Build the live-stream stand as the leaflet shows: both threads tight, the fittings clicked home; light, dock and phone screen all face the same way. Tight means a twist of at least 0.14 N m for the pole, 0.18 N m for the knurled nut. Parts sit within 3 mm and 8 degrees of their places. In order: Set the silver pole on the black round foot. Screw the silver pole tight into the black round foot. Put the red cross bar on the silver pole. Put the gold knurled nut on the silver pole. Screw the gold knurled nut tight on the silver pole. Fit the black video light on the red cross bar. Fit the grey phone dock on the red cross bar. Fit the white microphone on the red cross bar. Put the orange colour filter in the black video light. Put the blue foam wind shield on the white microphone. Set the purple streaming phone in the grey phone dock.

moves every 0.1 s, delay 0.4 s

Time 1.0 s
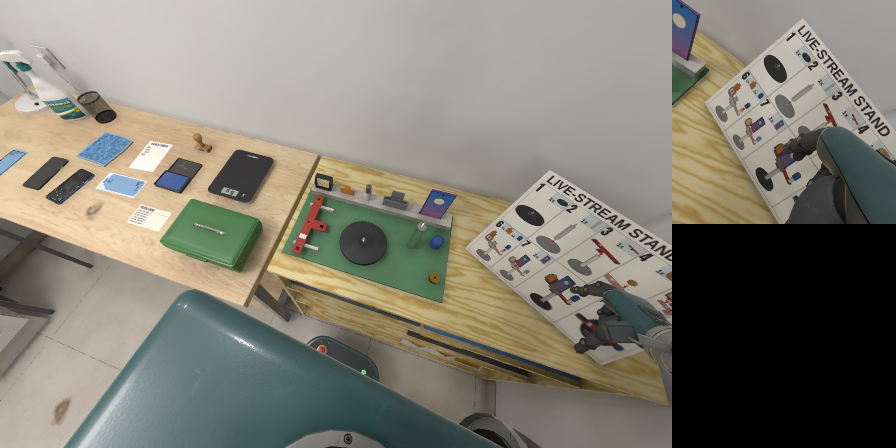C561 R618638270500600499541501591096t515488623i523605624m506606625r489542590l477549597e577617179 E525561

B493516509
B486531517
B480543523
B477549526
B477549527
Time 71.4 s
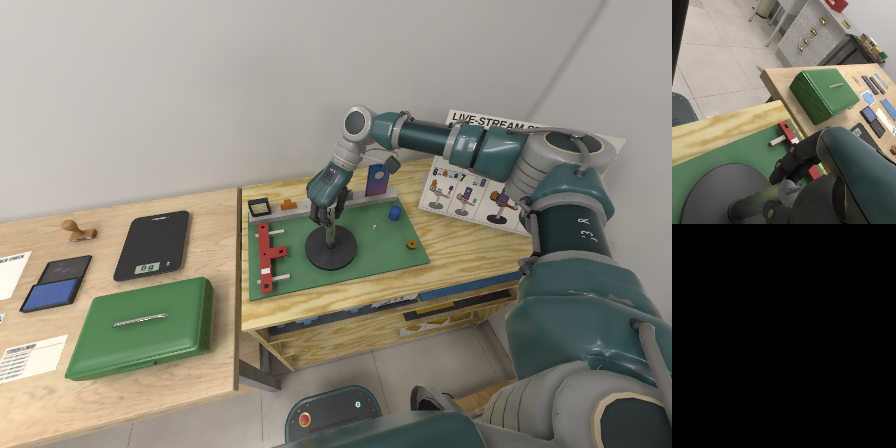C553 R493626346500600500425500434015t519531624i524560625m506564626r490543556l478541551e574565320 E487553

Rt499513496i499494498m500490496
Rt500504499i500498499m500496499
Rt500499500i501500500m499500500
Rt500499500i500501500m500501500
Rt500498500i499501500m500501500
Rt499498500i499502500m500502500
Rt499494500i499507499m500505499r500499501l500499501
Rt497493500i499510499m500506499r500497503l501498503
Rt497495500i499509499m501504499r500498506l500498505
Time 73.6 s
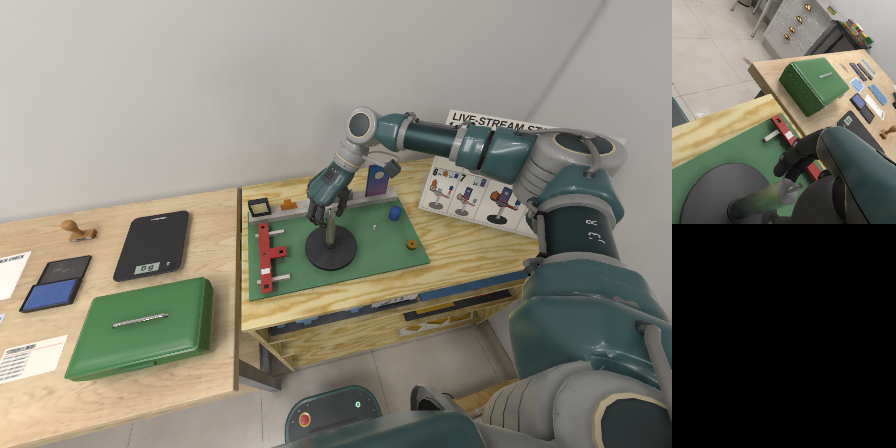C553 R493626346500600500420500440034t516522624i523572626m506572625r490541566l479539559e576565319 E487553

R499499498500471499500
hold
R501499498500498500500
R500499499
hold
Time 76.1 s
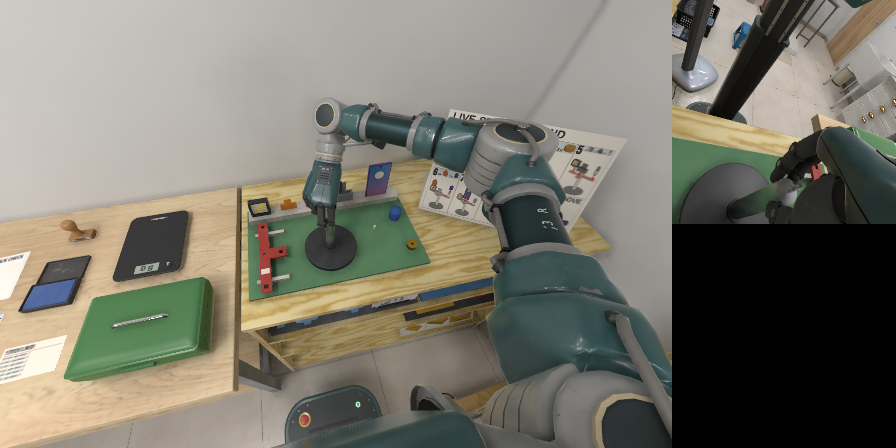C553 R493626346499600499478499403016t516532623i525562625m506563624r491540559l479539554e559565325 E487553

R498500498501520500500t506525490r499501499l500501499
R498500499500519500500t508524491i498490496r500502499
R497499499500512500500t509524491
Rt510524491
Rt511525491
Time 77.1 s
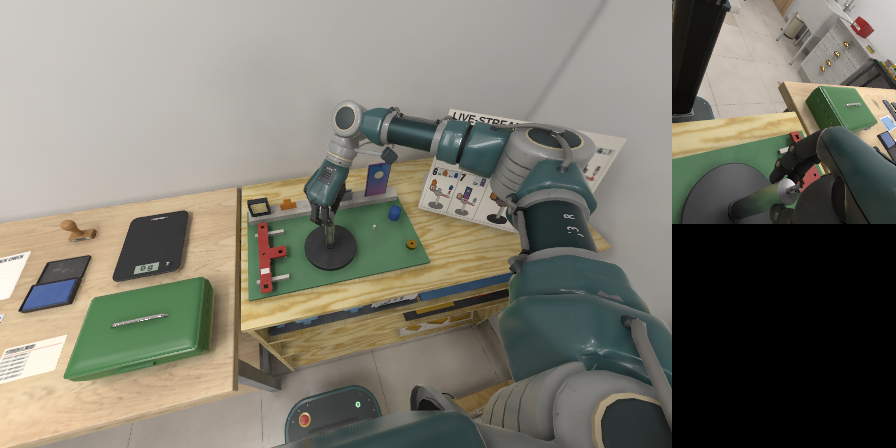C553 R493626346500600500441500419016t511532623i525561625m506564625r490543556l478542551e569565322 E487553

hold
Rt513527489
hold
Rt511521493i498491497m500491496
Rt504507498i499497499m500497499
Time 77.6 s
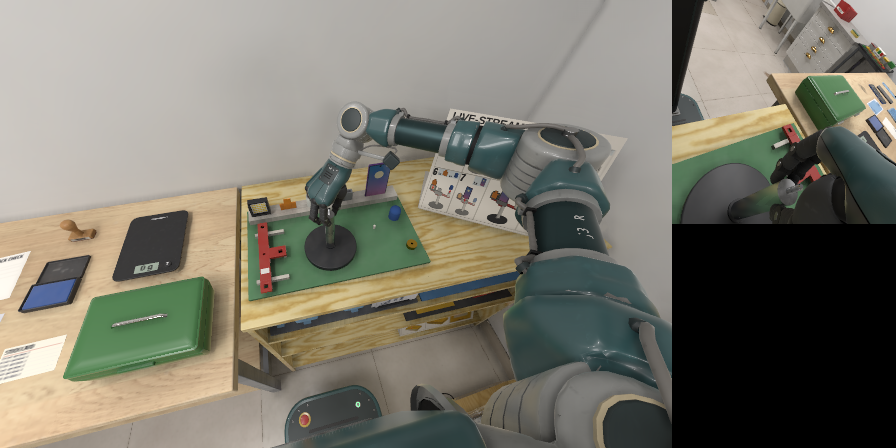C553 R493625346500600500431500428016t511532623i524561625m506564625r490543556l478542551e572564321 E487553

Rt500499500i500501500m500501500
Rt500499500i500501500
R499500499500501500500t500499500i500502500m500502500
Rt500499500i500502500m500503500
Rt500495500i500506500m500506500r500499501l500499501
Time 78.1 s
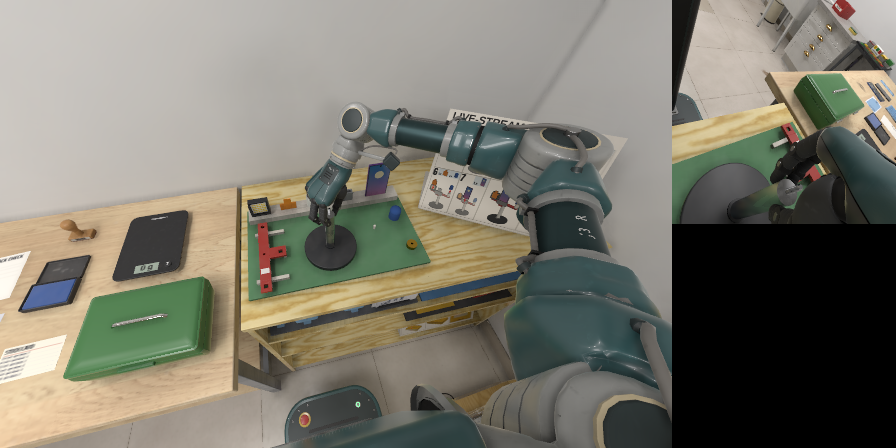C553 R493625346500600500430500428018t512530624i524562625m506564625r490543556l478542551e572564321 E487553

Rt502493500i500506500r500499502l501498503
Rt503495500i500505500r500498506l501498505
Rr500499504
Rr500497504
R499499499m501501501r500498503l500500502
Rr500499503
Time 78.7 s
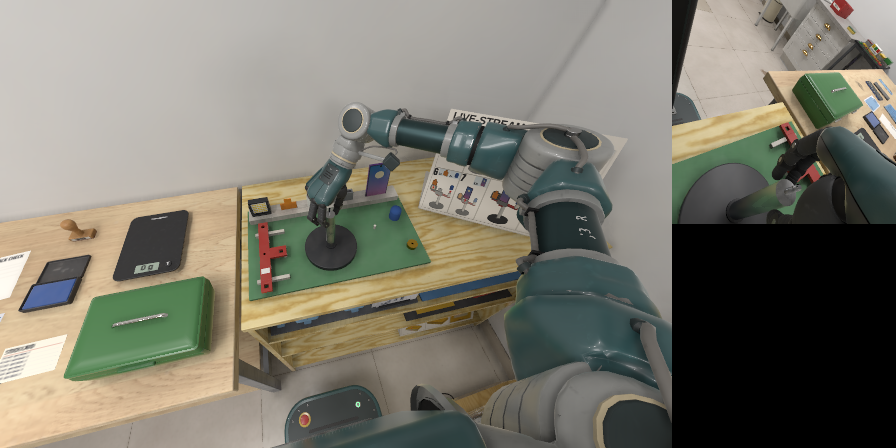C553 R493625346500600500430500429030t512524624i524568625m506570625r490542557l478540552e573564321 E487553

Rl500500502
Rr500500502l500500502
R499498498t501497501i500504501m500503500r500501502
R499490498t501491501i500510501m500509500
R499481498t501486500i500514500m500514499
R500475499t500483500i500516500m500516500
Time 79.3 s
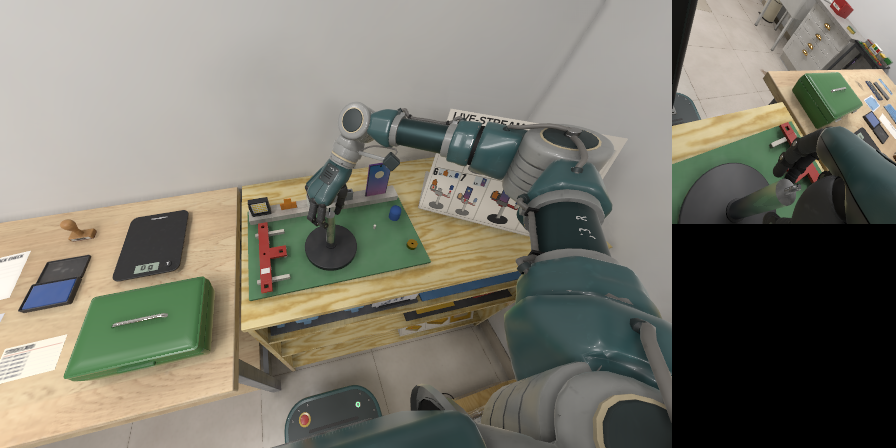C553 R493625346500600500430500429034t514522624i524571625m507572626r490539564l478539558e573564321 E487553

R499476499t500483500i500517500m500517500
R492481500500502500500t500487500i500513500m500512500
R483489501500504500500
R471506502500509500500e483499508
R462523503500513500500
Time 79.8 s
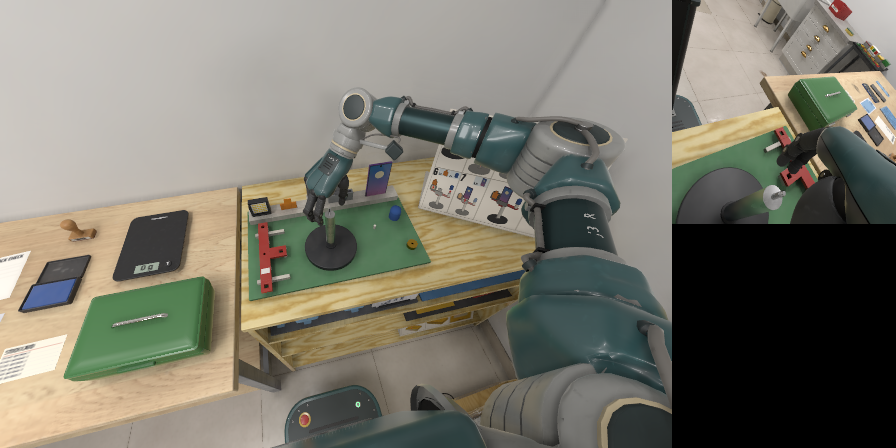C553 R493617346500600500430500429068t515505625i524588626m507589625r490540566l478539559e574562321 E487553

R459533502500516500500
R460536499500517500500
R461536497501517501500
R461537494501517501500e478514505
R462536489501517501500e479512504
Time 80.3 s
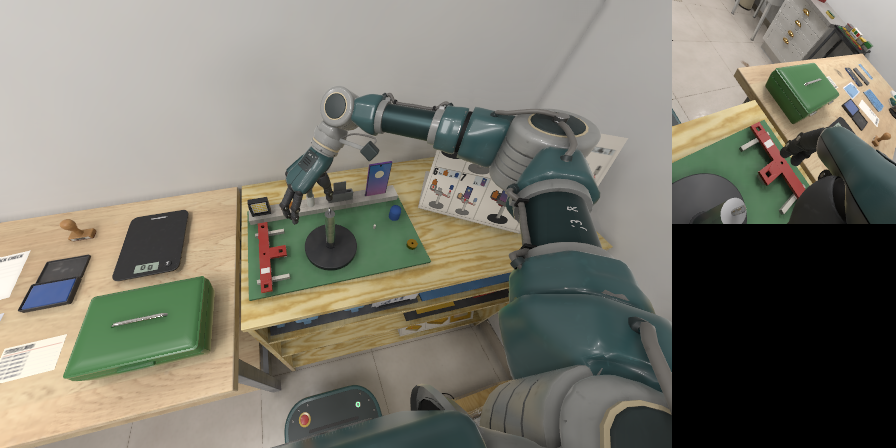C553 R480620348500600500420500440088t515495625i524598626m507598625r490540566l478539559e567560323 E487553

R464533485501516500500e478509504
R472526481501512500500
R480516481501507501500
R490508486
R496503494500501501500
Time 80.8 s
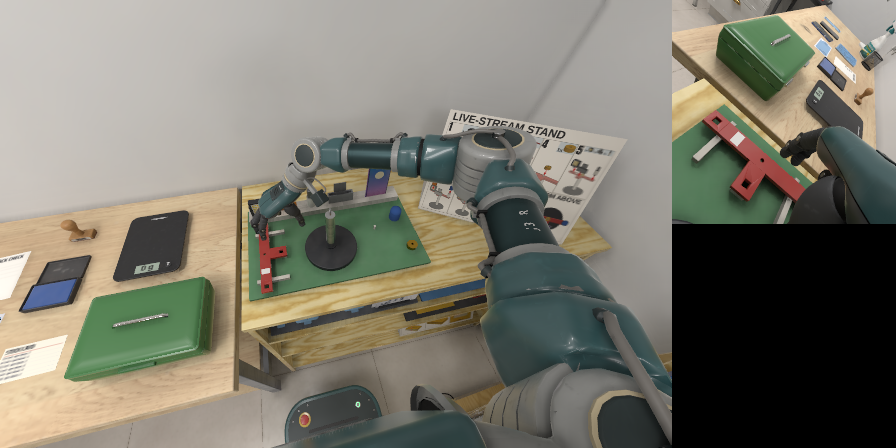C553 R460639345500600499405500468088t515495625i524598626m507598625r490540566l478539559e556569326 E487553

hold
hold
hold
hold
R499511498
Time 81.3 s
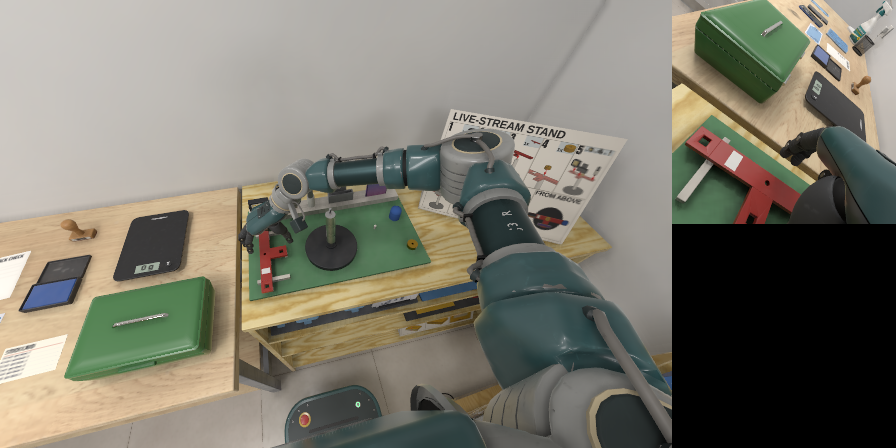C553 R453645339500600500403499477088t515495625i524598626m507598625r490540566l478539559e550570327 E487553

R500522498501501499500
R500524498
R499518498500500500500e495509499
R499511498
hold
hold
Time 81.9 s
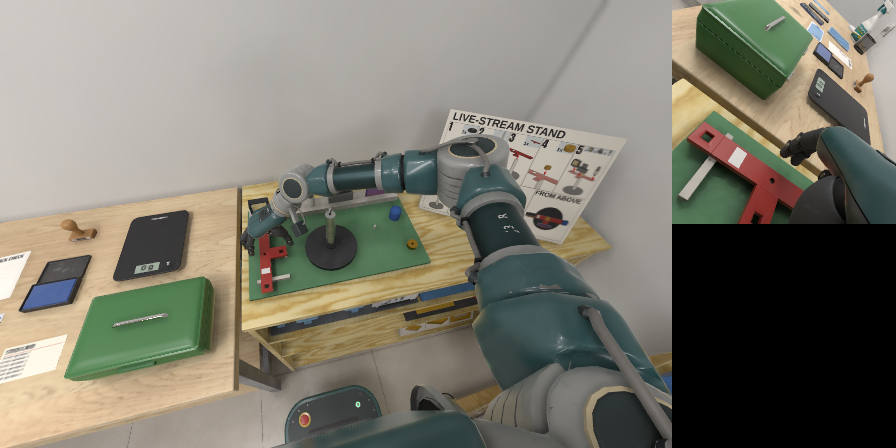C553 R453650339500600500403500477088t515495625i524598626m507598625r490540566l478539559e550573327 E487553

hold
Rt500505500i499496500m500494500
Rt500511500i499490500m500489500
Rt500511500i500490500m500489500
Rt500504500i500492500m500495500
Rt499500500i500502500m500499500
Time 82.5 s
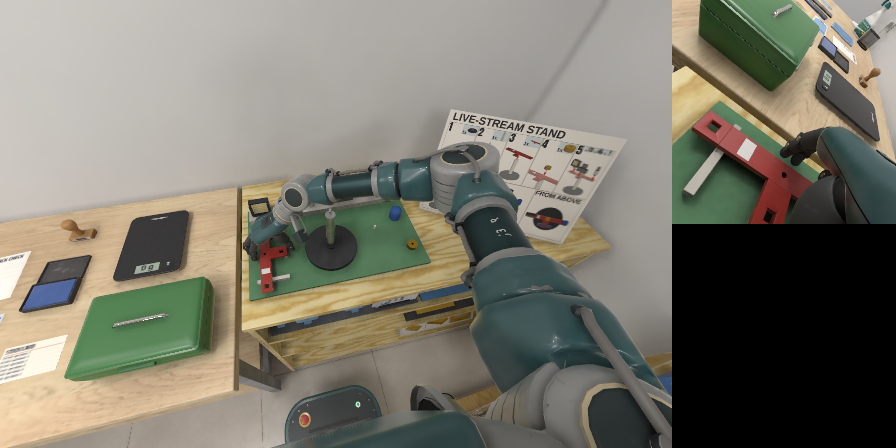C553 R453655339500600500403500477087t515495625i524598626m507598625r490540566l478539559e548576327 E487553

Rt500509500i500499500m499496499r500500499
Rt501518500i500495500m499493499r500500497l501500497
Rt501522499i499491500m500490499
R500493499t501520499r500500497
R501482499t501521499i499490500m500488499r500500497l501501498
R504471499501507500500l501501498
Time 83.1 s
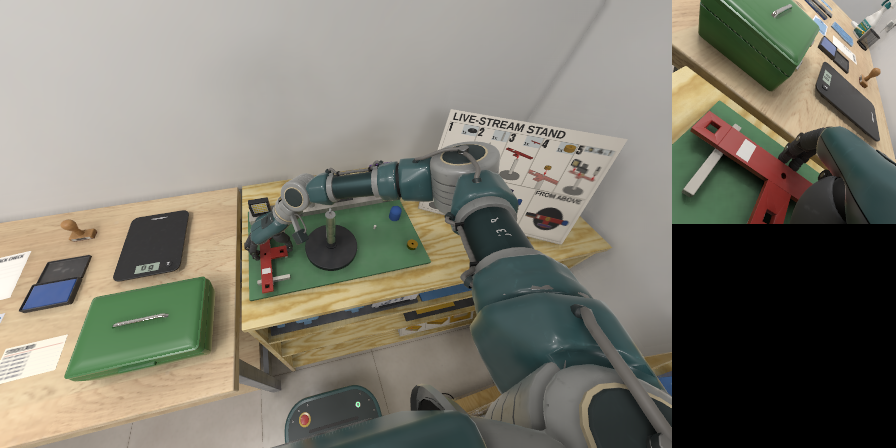C553 R453655339500600500403500477072t515503625i524590626m507589625r490540566l478539559e548575327 E487553

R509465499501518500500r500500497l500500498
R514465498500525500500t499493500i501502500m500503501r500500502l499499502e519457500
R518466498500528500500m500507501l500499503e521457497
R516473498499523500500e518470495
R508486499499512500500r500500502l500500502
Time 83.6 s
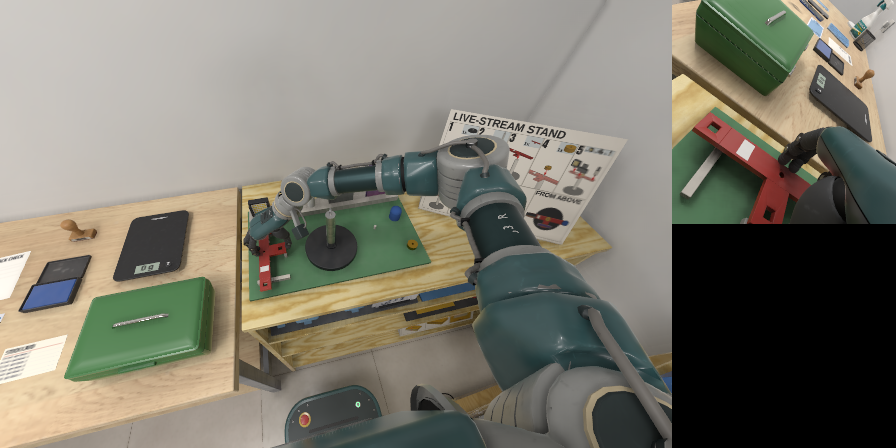C553 R454649339500600500402500481052t516516625i523583626m506582625r490540561l479540555e551571327 E487553

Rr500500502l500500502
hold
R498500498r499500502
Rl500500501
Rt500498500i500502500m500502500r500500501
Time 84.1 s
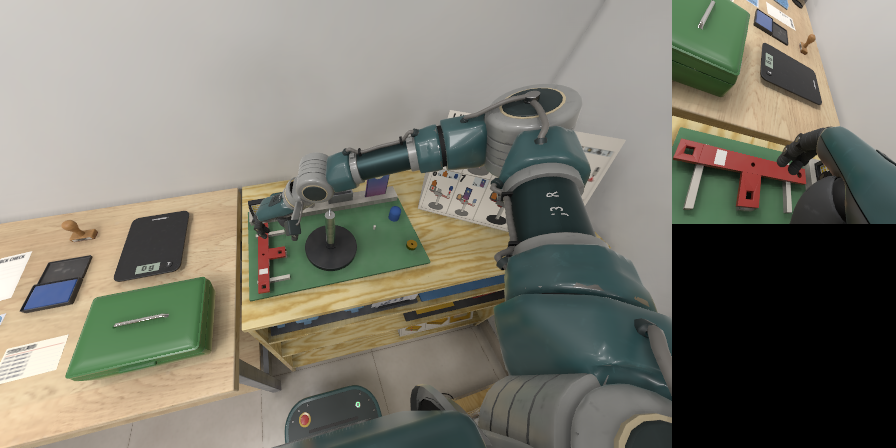C553 R461635339500600500402500519061t515509625i524585626m506585625r491540563l479539557e560554326 E487553

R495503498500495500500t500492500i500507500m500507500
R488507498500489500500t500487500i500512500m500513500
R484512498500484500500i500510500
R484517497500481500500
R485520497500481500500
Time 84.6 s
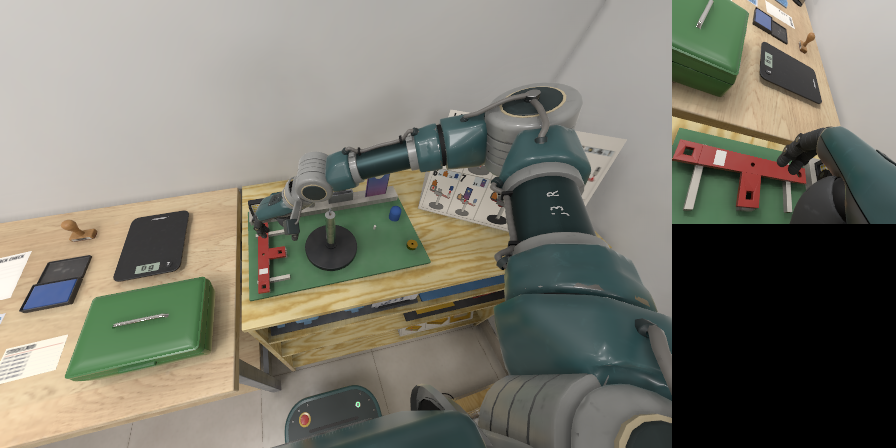C553 R461635339501600500402501519062t515508625i524586626m506585625r490540566l478539560e560554326 E487553

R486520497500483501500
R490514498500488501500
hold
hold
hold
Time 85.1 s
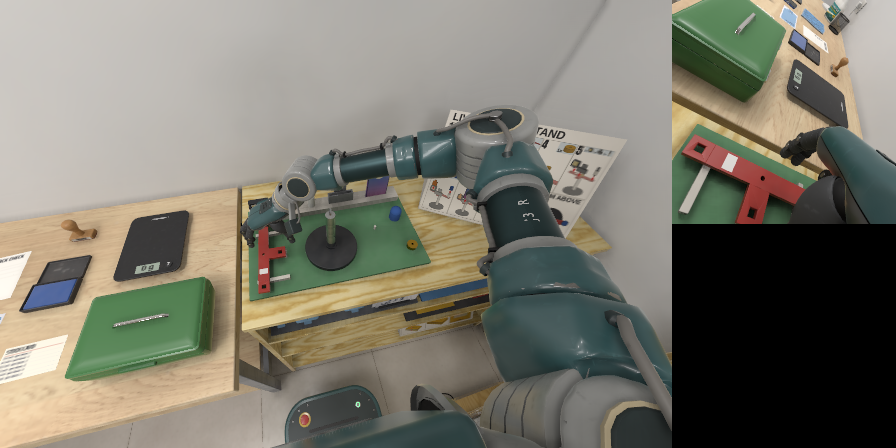C553 R454642338500600499400500491088t515495625i524598626m506598625r490540566l478539560e553563327 E487553

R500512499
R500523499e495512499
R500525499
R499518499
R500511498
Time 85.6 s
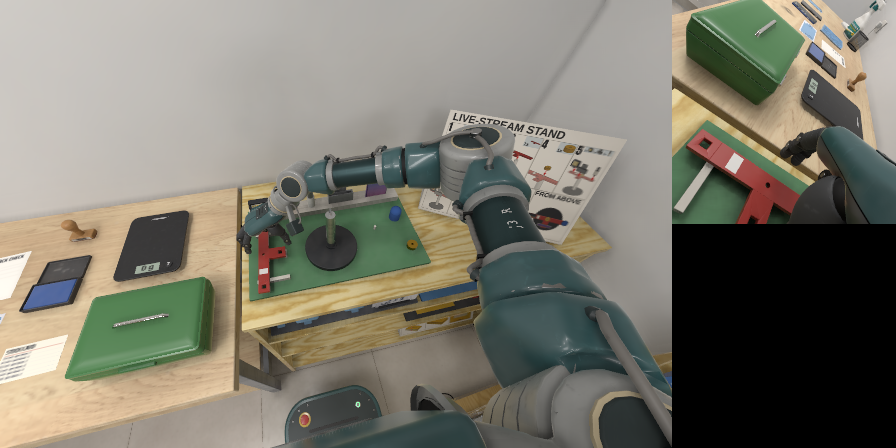C553 R452645338499600499402499481088t515495625i524598626m506598625r490540566l478539560e550569328 E487553

hold
hold
hold
Rt500505500i500496500m500494500
Rt500510500i500490500m500489500
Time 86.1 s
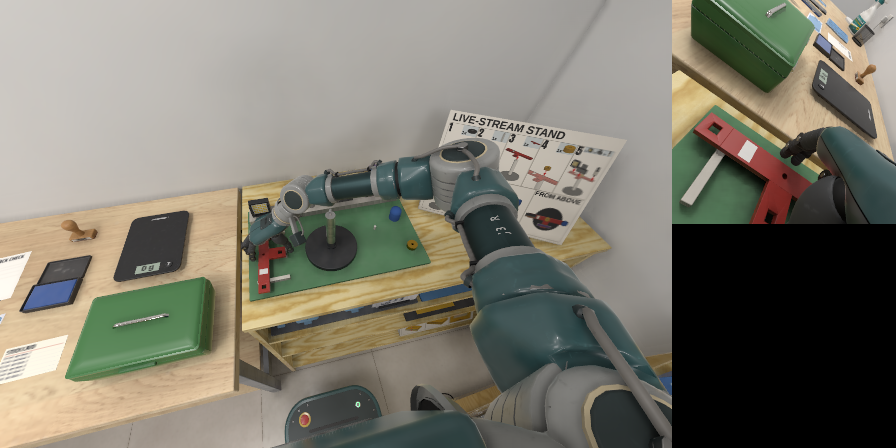C553 R452656338500600499402499481088t515495625i524598626m506598625r490540566l478539560e548574327 E487553

Rt500510499i500490499m500488500
Rt500508499i500492499m500495500
Rt501500500i500501500m500499500
Rt501508501i500499501m500497500r500500499l500500499
Rt501517501i499495501m500493499r500500497l501500497
Rt501522500i499491500m500490499
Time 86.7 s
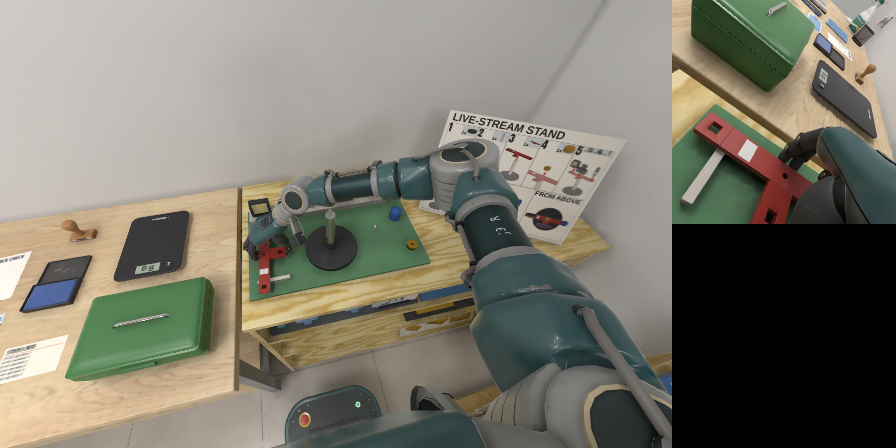C553 R452656338499600499402499481071t515503625i524589626m506589625r490540566l478539560e548574327 E487553

R499493499t500520499i499491500r500500497l501501497
R500482499t500520499i500489500m500488499r500500497l501501497
R504472499501507499500r500500497
R510465499501517499500r500500497l500500498e514462502
R515463499500524500500i499490500r500500497l500500498e518453500
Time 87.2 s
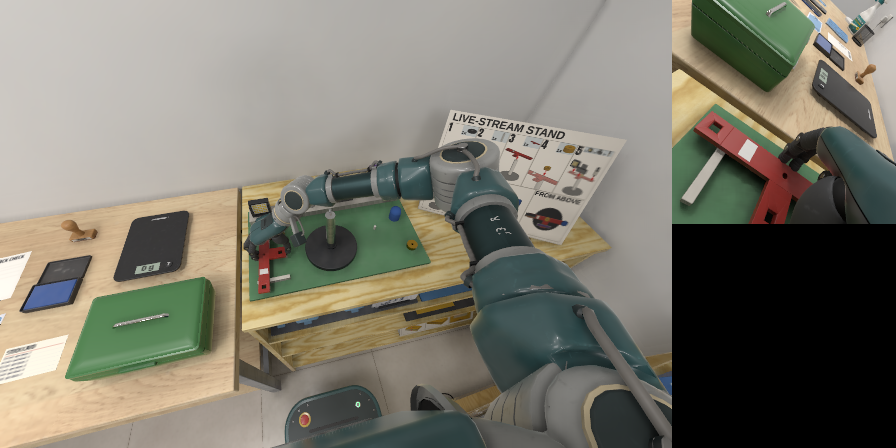C553 R452656338499600499402499481069t516505625i524589626m506589625r490540564l479539557e548574327 E487553

R518464499500527501500
R520467498499528500500r500501498l500501498
R522468498499528500500
R523469499500528500500
R524469499500528500500r499501499l500501499
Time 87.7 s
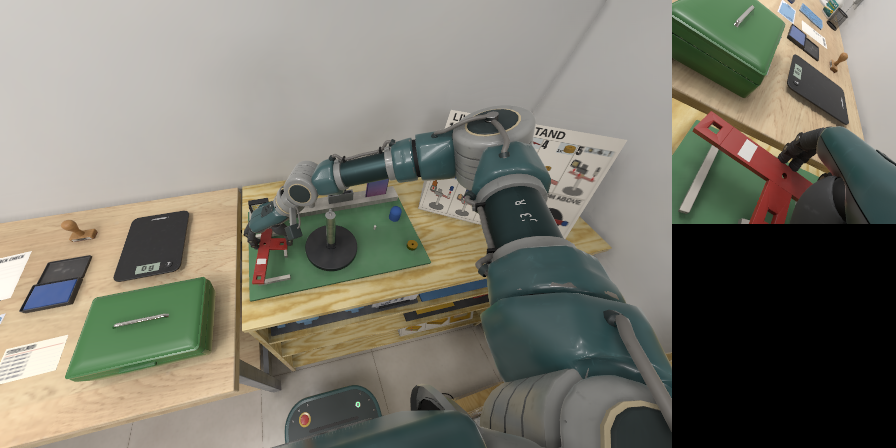C553 R456642338500600500400500501069t515505625i524589626m507589625r491540559l479540553e554559327 E487553

R525470499500527500500e525489488
R527472500500527500500e522489488
R528474500500528500500r500502499e521489488
R530475500500528499500
R532478499500527499500
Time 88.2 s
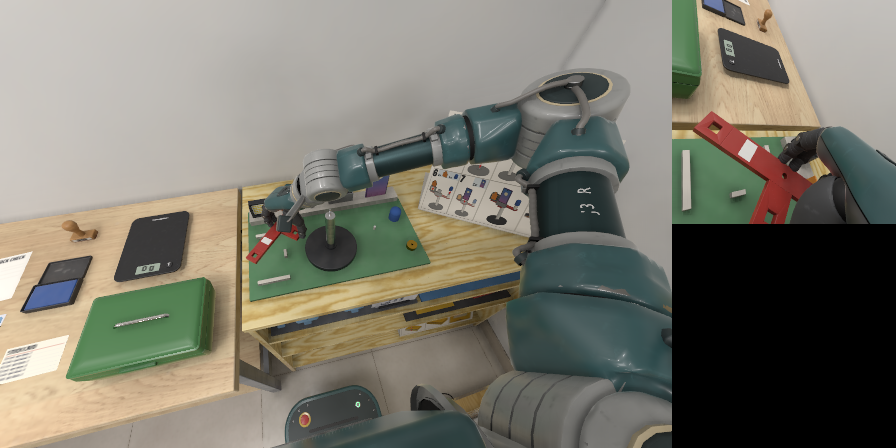C553 R468625339500600500413500550069t515505625i524589626m507589626r490541557l479541551e568548323 E487553

R534483499499527499500
R530494500499523499500
R520507500500515499500
R510513499500508499500
R503508499
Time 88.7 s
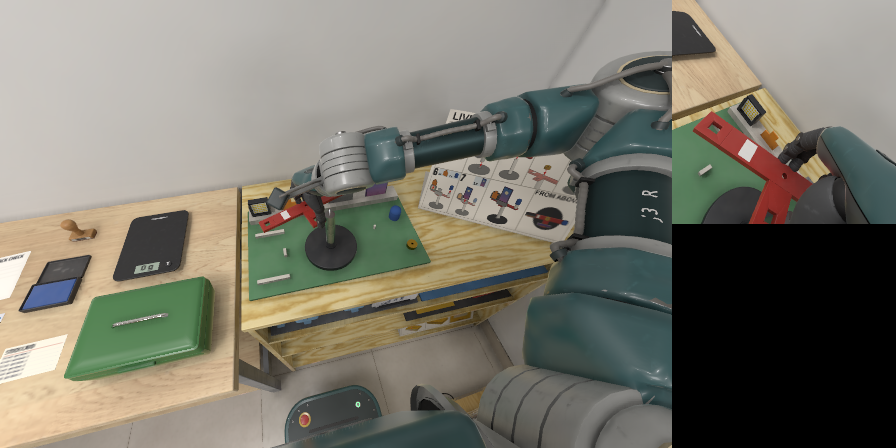C553 R484611340500600500448500585069t515505625i524589626m507589626r490543556l478542551e579542316 E487553

hold
hold
hold
R499503499e501499500
R499507500e499501501
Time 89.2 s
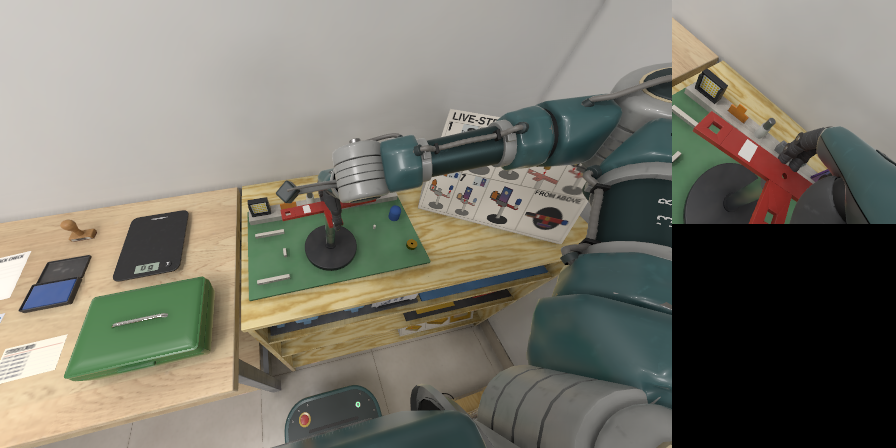C553 R494612340500600500471500596069t515505625i524589626m507589626r490543556l478542551e582544314 E487553

R499508499
R499507498
hold
hold
hold
hold
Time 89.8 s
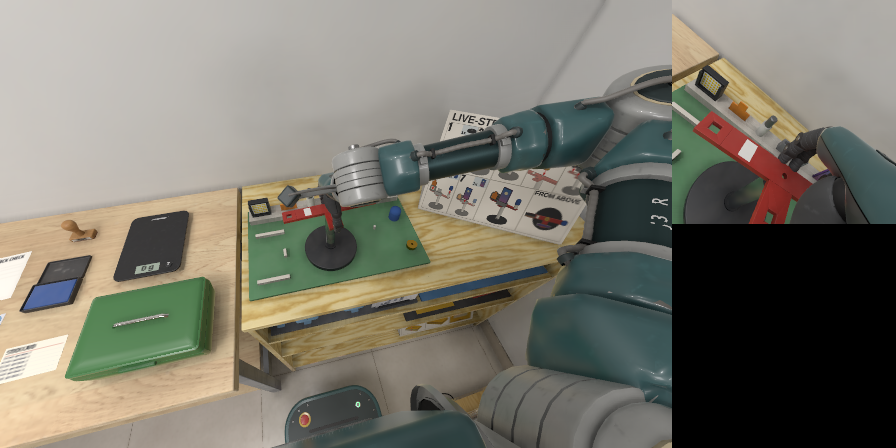C553 R494615340501600500471501596069t515505625i524589626m507589626r490543556l478542551e582545315 E487553

R499503499
R499508499
R499510499
R499508499
R500505498
hold
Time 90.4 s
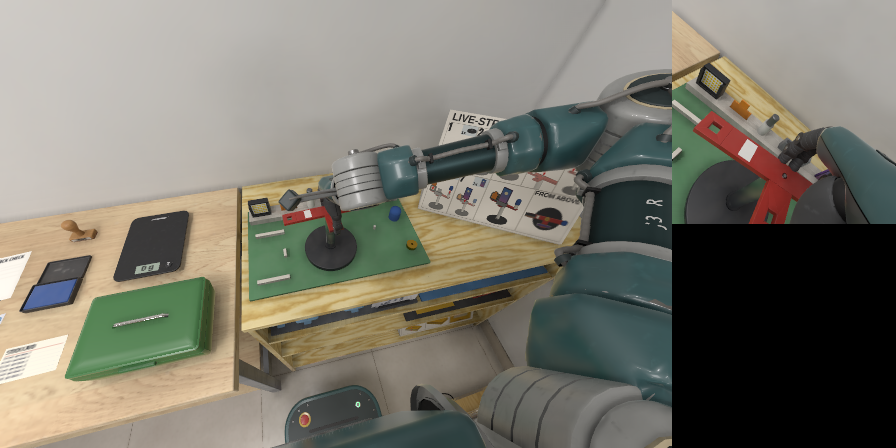C553 R494617340501600500471501596069t515505625i524589626m507589626r490543556l478542551e582546315 E487553

hold
Rt500515500i500493500m499491499
Rt500505500i500498500m500497500
Rt500499500i500501500m500501500
Rt500499500i500501500m500501500
R499500499t500498500i500502500m500502500
Rt500498500i500502500m500502500
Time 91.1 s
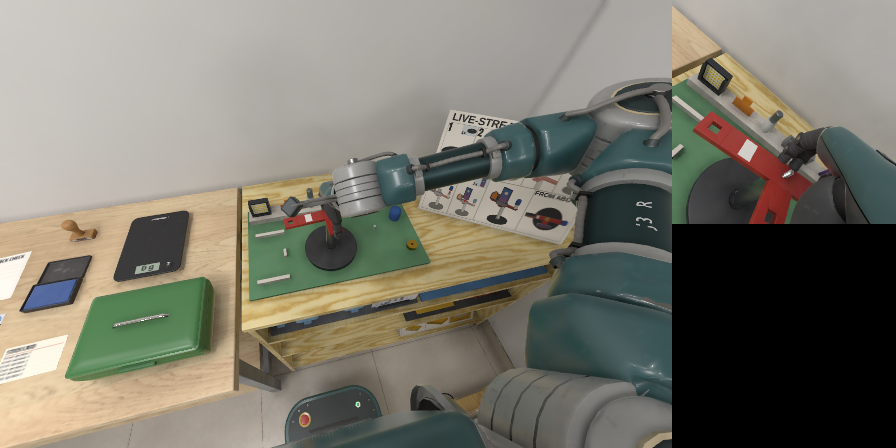C553 R494621340501600500471500596070t515504625i524590626m506590626r490543556l478542551e582548315 E487553

Rt500494500i500505500m500506500r500499501l500499501
Rr500499502
Ri500504500r500498506l500498505
Rr500499504l500499504
R499498498t500499500r500497504l501498504
R499493498r500498503l501499504
R499487499r500499503l501500504
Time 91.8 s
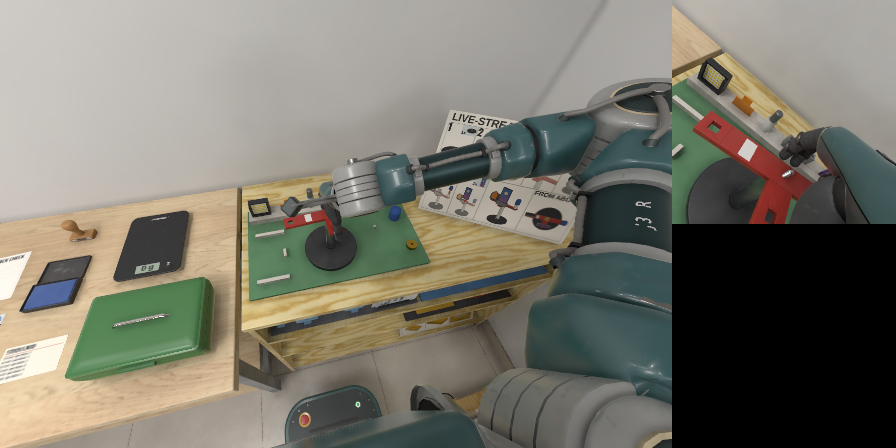C553 R494621340501600500471500596084t515497625i524596626m507597626r490542557l478541552e581548316 E487553

R499484499
R499485498r500501501
R499491498r500501501
Rr500501501e500496499
hold
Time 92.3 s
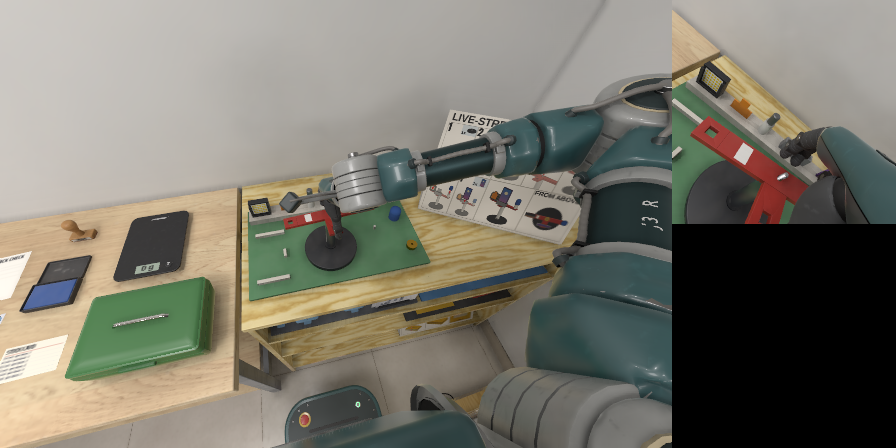C553 R494617340501600500471500596086t515496625i524597626m507597626r490539564l479539559e582547315 E487553

Rr500500501
R499499499
hold
R503493499500498500500t500504500i499495500m500495500
R509483500500496500500t500510500i499489500m500489500
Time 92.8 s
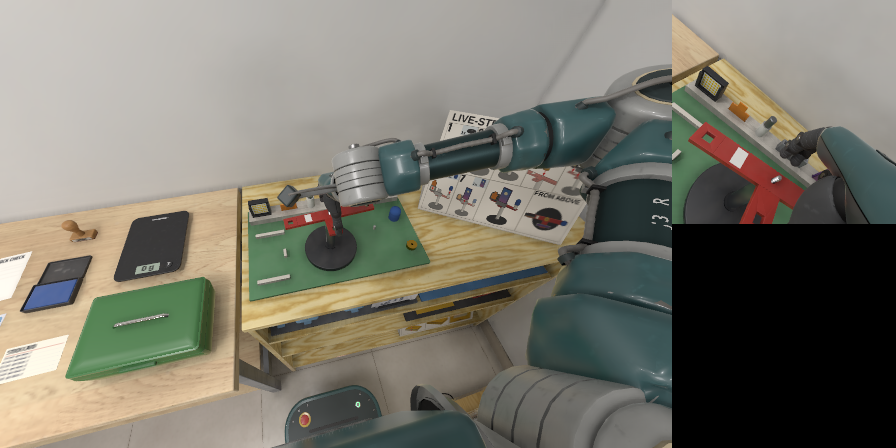C553 R494615340501600500471500596086t515496625i524597626m507597626r490540566l479539560e582544315 E487553

R522480501500489500500t500510500i500489500m500489500
R539486503500480500500t500510500i500489500m500488500
R550496504500474500500t500510500i500489500m500488500
R551505505501473501500t500509500i500489500m500493500
R546512505501473501500t500509500i500495500m500494500
R543517505500474500500t500501499m500497499
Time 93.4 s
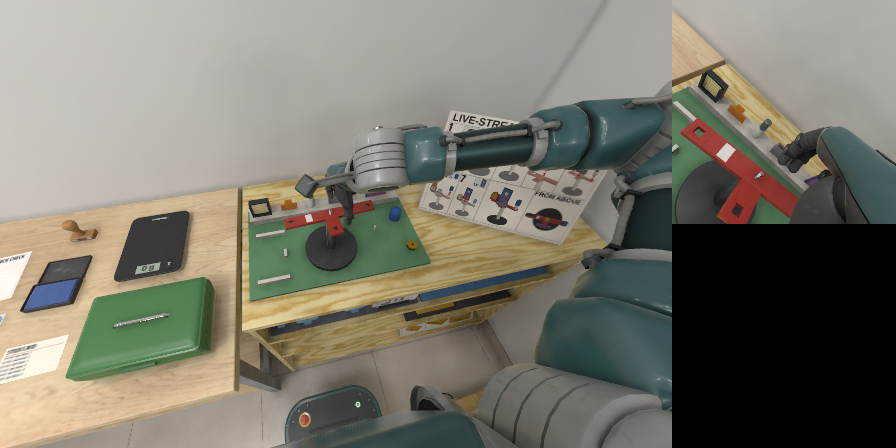C553 R501608341501600500459501591065t515506625i524586626m507586626r490540566l479539560e590543309 E487553

R541520505501474500500t501517497i499490498m499489497r500501498l500500498
R541525504501474500500t500502500i500499500m500499500r499500500l500499500
R540529503501474500500t501511498i500494499m500496499r500500499l500500499
R537534503501472500500t499494501i501504501m500505502r500500501l500500501
R533540503501471501500m500503501
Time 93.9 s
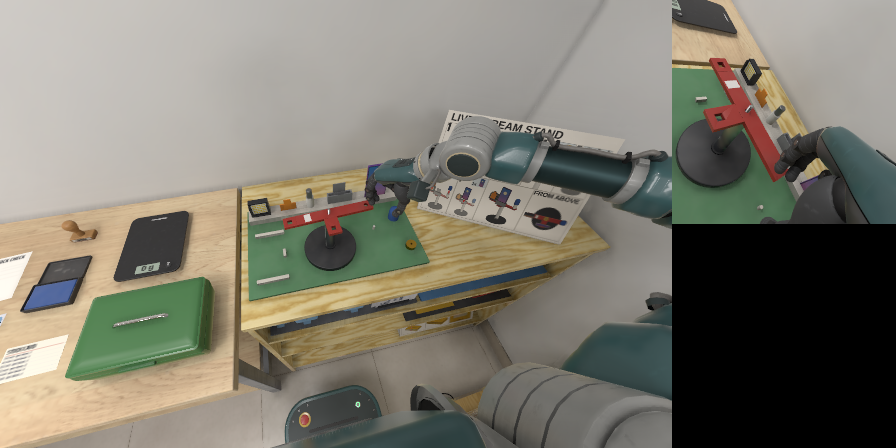C553 R526613345499600500422499562043t515517624i524575626m507574625r490540566l479539560e611553284 E487553

R526544503500472501500
R519545502500474500500
R511538501501481500500e488504525
R505529499501490500500
R501515498501496499500
